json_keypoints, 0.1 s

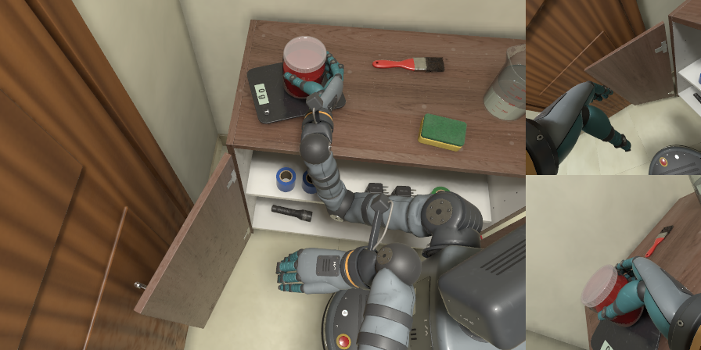R 374 -498 457, 59 -79 -19, -80 -60 2, 88, tips 14 -4 125, 21 100 126, 3 99 125, -13 96 122, -28 95 107. L 319 -55 409, 0 0 -100, -100 0 0, 96, tips 15 12 123, 21 -106 124, 4 -106 125, -13 -107 122, -28 -104 102. Camera 369 88 1168, 9 -40 -91, -99 -14 -4
{"right": {"points": [303.7, -403.6, 479.5, 417.2, -465.8, 455.8, 330.8, -530.5, 457.7], "thumb": [13.8, -3.8, 125.2], "index": [20.6, 99.8, 125.6], "middle": [2.8, 98.5, 125.5], "ring": [-13.3, 96.3, 122.2], "little": [-27.6, 95.0, 106.9]}, "left": {"points": [319.4, -55.3, 528.7, 261.2, -55.1, 408.9, 377.2, -55.0, 408.6], "thumb": [15.0, 12.0, 123.1], "index": [21.1, -105.6, 124.2], "middle": [4.0, -106.2, 125.3], "ring": [-12.6, -106.9, 121.5], "little": [-28.2, -104.3, 102.2]}}

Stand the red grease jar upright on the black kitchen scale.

{"right": {"points": [303.1, -403.0, 472.9, 410.9, -470.0, 451.4, 336.4, -525.8, 453.2], "thumb": [16.9, 34.3, 125.3], "index": [21.3, 81.5, 128.2], "middle": [3.8, 83.2, 125.2], "ring": [-12.8, 89.9, 122.8], "little": [-27.6, 94.8, 107.0]}, "left": {"points": [319.2, -55.0, 528.7, 261.1, -54.9, 408.8, 377.1, -54.8, 408.7]}}
